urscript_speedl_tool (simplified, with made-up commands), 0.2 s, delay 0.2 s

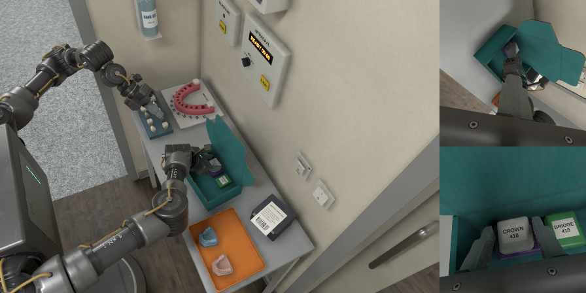R 33 1060 707, 63 67 40, 54 0 -84, 53. L -175 872 787, 70 69 -18, 67 -72 -17, 0. Base. Camera 1122, 4 80 60, 100 -5 0

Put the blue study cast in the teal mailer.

right: speedl(in_tool([-0.014, 0.157, -0.099, -0.03, -0.14, 0.01]), a=5)
right: rq_move(65)
left: speedl(in_tool([0.000, 0.000, 0.000, 0.00, 0.00, 0.00]), a=5)
left: rq_move(255)
set_base([0.000, 0.000, 0.00])
